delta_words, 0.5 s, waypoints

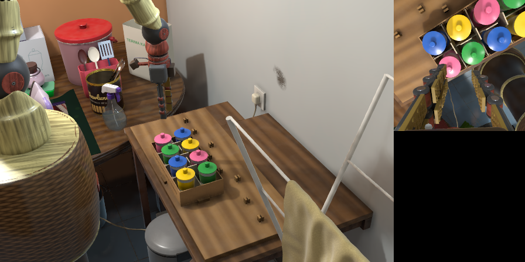R -151 834 1380, 1 100 1, -9 1 -100, 40. Base. Camera 1085, -3 56 83, 100 5 0

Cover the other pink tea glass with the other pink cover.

R right 14 up 28 near 20 tipnear 1 tipleft 1 open 51 B500500500
